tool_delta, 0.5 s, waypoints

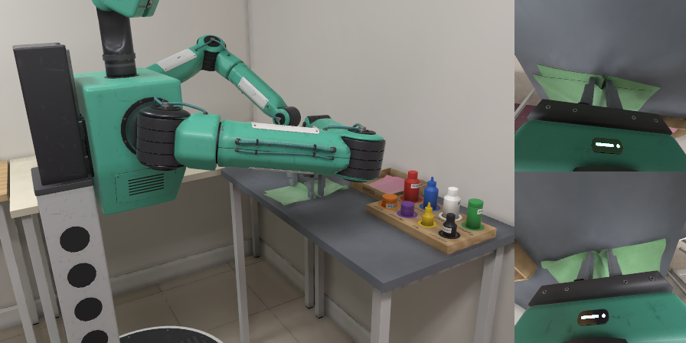R 155 532 1294, -3 100 7, -90 1 -44, 24. L 103 531 1393, 11 97 -23, 90 0 44, 21. Base. Camera 546, -1 33 94, 100 5 0

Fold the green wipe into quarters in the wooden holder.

R500499501500500500481 L501501501501500500485 B500500500
